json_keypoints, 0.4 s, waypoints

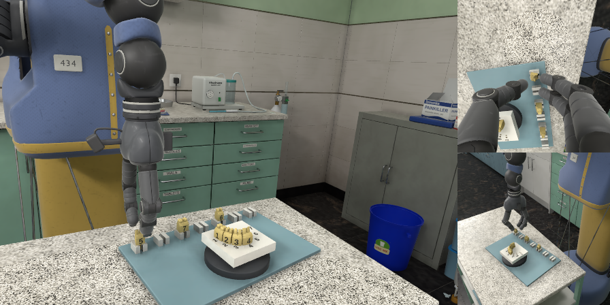R 599 27 928, 3 0 -100, -100 5 -3, 21, tips 0 -23 177, 15 21 178, -15 21 178. Base. Camera 1118 -103 1201, -84 48 -27, 48 88 6
{"arm": {"points": [595.4, 27.5, 1048.2, 619.7, 26.4, 928.9, 578.9, 28.5, 927.6], "thumb": [0.0, -22.6, 176.7], "index": [15.2, 20.8, 178.0], "middle": [-15.2, 20.7, 178.0]}, "base": [0.0, 0.0, 0.000]}

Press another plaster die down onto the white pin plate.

{"arm": {"points": [596.0, 27.1, 1026.2, 615.1, 26.5, 906.7, 583.5, 28.4, 905.8], "thumb": [0.0, -17.6, 176.7], "index": [15.2, 15.9, 178.0], "middle": [-15.2, 15.7, 178.0]}, "base": [0.0, 0.3, 0.000]}
